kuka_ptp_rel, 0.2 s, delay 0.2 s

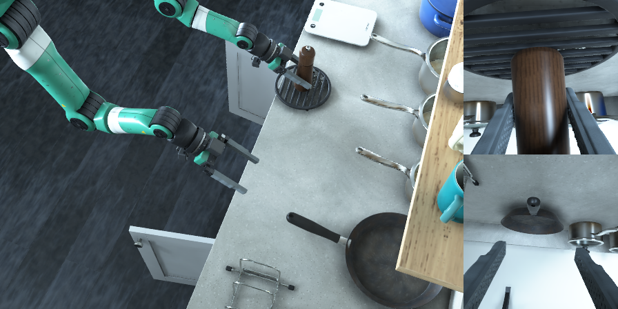R joints 0 13 100 0 -55 0, 535 -199 197, 84 0 -54, 0 100 0, 80. L joints 5 25 48 -2 -18 2, 575 253 62, 83 8 -56, -10 100 0, 51. Torso joints 554. Base. Camera 746 -785 1358, -20 47 -86, 94 35 -3

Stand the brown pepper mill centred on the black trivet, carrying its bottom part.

L: GRIP(80.0)
